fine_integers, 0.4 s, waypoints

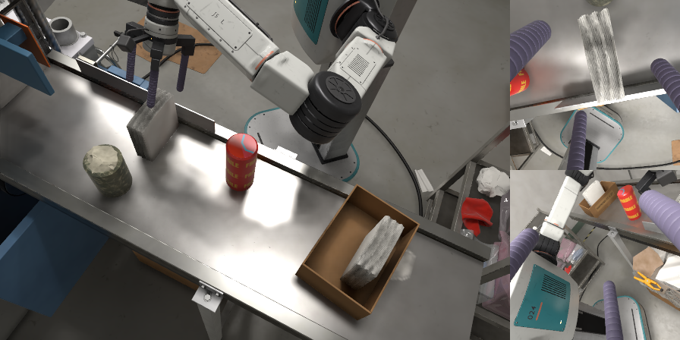R 450 -58 1308, -14 96 -24, 95 20 25, 116. L 624 244 1123, 32 31 -90, 69 -72 0, 116. Camera 635 855 1803, -21 -44 -87, -95 32 7
44996,-5820,130847,-10878,-16506,-11572,11600,62399,24412,112268,-26951,-10806,-6244,11553

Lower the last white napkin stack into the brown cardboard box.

45021,-5821,130836,-10877,-16514,-11577,11600,63975,26140,103644,-26948,-10812,-6243,11553
